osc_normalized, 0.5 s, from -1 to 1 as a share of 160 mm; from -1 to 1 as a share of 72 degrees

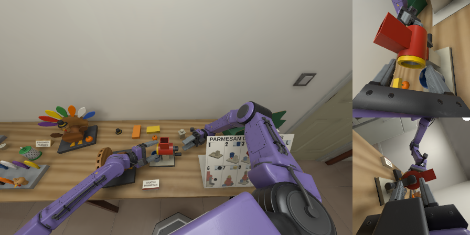R 435 -213 970, -22 97 8, 14 -5 99, 39. L 474 -53 972, 28 -87 -40, -54 20 -82, 71. Base. Camera 126 -30 1548, 65 -27 -71, -38 -92 0

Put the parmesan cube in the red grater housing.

[-0.094, -0.480, 0.434, -0.181, -0.106, 0.005, -0.15, 0.001, 0.011, 0.009, 0.000, 0.000, 0.000, -0.70, 0.000, 0.000, -0.001]
